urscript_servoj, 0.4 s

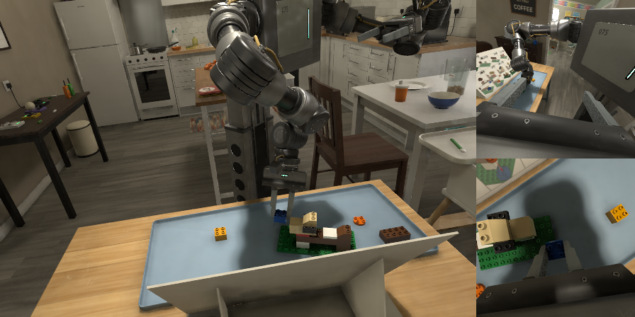R joints 81 45 -128 122 -77 -39 54, 355 -421 64, 10 -38 -92, -88 -47 10, 31. L joints 60 33 -40 115 -67 43 -120, 376 54 438, -51 -83 -22, -84 54 -6, 110. Torso joints 836. Camera 743 -934 568, -64 62 -46, 73 68 -10
servoj([1.4085, 0.7852, -2.2420, 2.1330, -1.3484, -0.6878, 0.9505]) # right
rq_move(184) # right
servoj([1.0521, 0.5794, -0.6913, 2.0042, -1.1612, 0.7430, -2.0878]) # left
rq_move(0) # left
set_torso([0.836])

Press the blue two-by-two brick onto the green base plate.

servoj([1.3657, 0.7328, -2.2277, 2.0469, -1.3200, -0.6895, 0.9064]) # right
rq_move(205) # right
servoj([1.0507, 0.5810, -0.6911, 2.0039, -1.1610, 0.7445, -2.0895]) # left
